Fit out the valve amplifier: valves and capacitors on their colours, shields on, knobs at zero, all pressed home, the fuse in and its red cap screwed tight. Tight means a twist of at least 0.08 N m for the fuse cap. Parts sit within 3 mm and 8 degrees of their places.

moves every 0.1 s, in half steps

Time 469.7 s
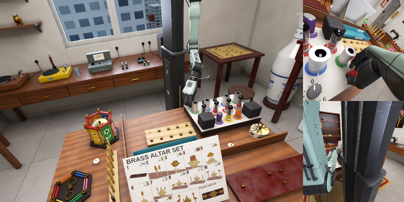C534 R555686497500600499440499420025t519534648i531578649m508578649r487548580e581622610

R500500500500506500500t500504500i500497500m500496500
R502500499500508500500t500504500m500496500
R500500500500508500500t500499500i500497500m500496500
R500500500500520500500i500497500m500496500
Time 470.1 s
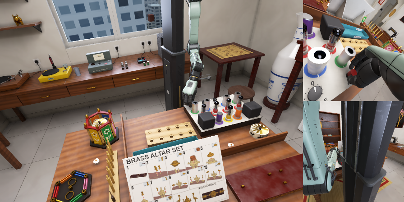C534 R555686498500600499436500423020t519536649i531575649m508574650r487548580e581622609

R499500498500540500500i500497501m500501500
R500500500502554499500i500497501
R501500502502560499500i500496500
R500500500501566502500t500501500i500498500m501500500
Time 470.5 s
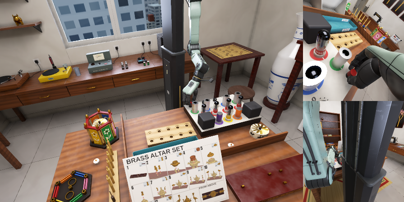C534 R555686498501600499412500453021t519534649i531572651m508576650r487548580e581622602

R500502500503574501500t501507499i499496499m500496499r500500499
R500500500502580499500t501515496i498493497m500492497r500500496
R501500502502582499500t502520494i498490496m499490496
R501500502502584499500r500500496
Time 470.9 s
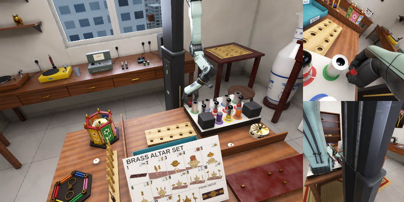C534 R555686498500600499401500511015t520539648i531571650m508573649r487548577e582618584

R501498502502586499500i498489496m500490496r500500497
R501498502502568499500r500500497
R501498502502534499500m500491497r500500497
Rr500501497
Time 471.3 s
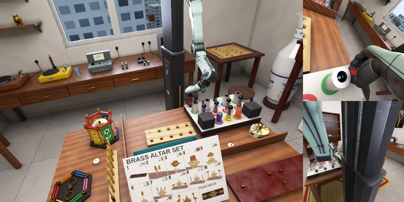C534 R555686498500600499417500556014t520539648i531570650m508573649r487548573e582612569

hold
Rr500501497
R501500502500500500500
Rt500517494r500501497
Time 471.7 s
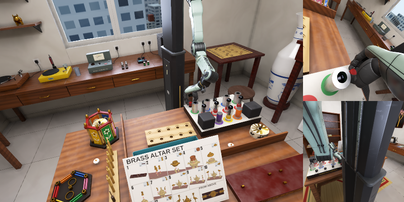C534 R555686498500600500418500557014t520539648i531570650m508572650r487550570e582611568

hold
hold
R501498502500494500500t500511497i499493498m500494498r500501500
R503498501500492500500t500503500i500498500m500499500r500500501
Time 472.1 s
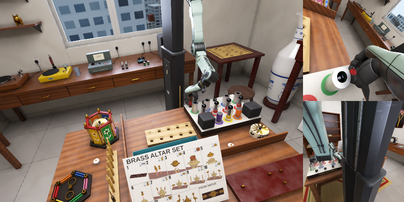C534 R555686498499600500417500555014t521538648i531571650m508573650r487551568e582612568

R503498501499492498500t500499500i500501500m500501500
R501498502499484498500
R500500500500456500500i499500499m500501499
R502500499498428501500t499499500i499500500
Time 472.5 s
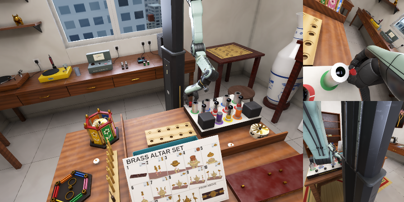C534 R555686498500600500406500534018t521537648i531573650m508574650r487551569e582614574

R502500499497416499500t499497500i500503500m500504500
R500500500498412501500t500497500
R499500498498416501500t500499500i500502499m500503500
R499500498498422501500t500501500i500500499m500501500
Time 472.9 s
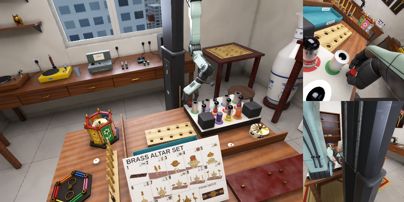C534 R555686498500600501404501471024t520534648i531576650m508578650r487551569e582620594

R499498498498426501500r500499501
R500498500497434499500t499500500i500503500r500498505
R500498500497440499500r500498507
R499498498496442500500r500499507
